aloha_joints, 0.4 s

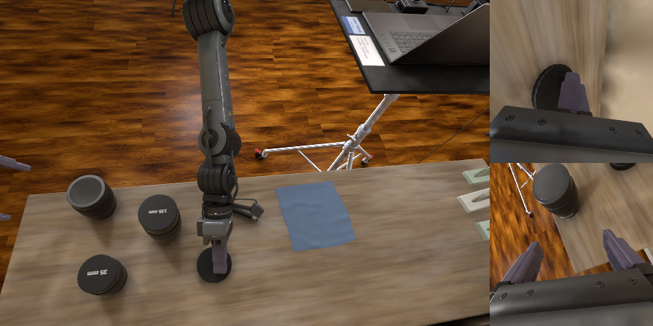R joints 55 33 -73 73 -57 8 -132, 527 -77 967, -1 63 -77, 95 -23 -20, 94. L joints 30 21 -28 44 -8 -14 -70, 713 338 870, 79 -3 -62, 59 -28 76, 0. Torso joints 586. Camera 813 312 1515, -49 16 -86, 14 98 10
[0.526, 0.360, -0.487, 0.764, -0.142, -0.243, -1.229, 0.00, 0.959, 0.569, -1.278, 1.281, -1.000, 0.132, -2.308, 1.00, 0.586]

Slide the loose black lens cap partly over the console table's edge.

[0.294, 0.447, -0.476, 1.115, -0.091, -0.373, -1.181, 0.00, 0.957, 0.572, -1.277, 1.287, -1.000, 0.130, -2.307, 1.00, 0.586]
